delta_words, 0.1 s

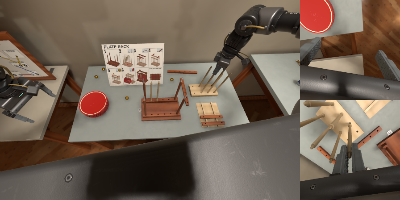R 382 539 483, 0 100 0, -46 0 -89, 9. L -439 440 210, 0 100 0, -33 0 -94, 110. Base. Head -11 61. Camera 1573, 0 88 48, 100 0 0

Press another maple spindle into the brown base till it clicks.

R left 27 up 25 near 2 tipaway 0 close 9 L left 1 near 1 tipaway 0 B500500500
